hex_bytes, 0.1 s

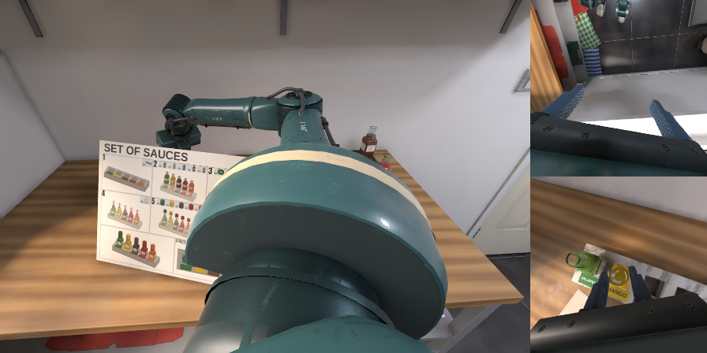R -270 400 653, -30 86 40, 81 1 59, 33. L -463 144 -165, 0 100 0, -25 0 -97, 110. Base. Head -76 36. Camera 1398, 0 59 81, 100 0 0

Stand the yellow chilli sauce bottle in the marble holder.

8008008008008008009EC800800800800800800000800800800800800
